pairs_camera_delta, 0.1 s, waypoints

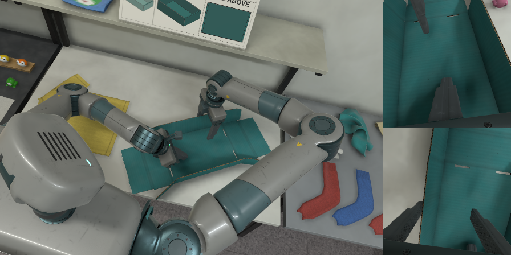R 54 -8 1103, -14 51 85, 35 83 -44, 97. L -31 111 1073, 43 29 85, 34 82 -45, 0. Base. Camera 1745, 14 -52 -84

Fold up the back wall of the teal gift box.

R: position x=+9 y=+20 z=-14 rotation rx=-0.8 ry=-0.2 rz=-0.3 grip=-1 | L: position x=-1 y=+1 z=+6 rotation rx=-0.4 ry=-1.1 rz=+0.3 | base forward=+0 left=+0 turn_left=+0.0
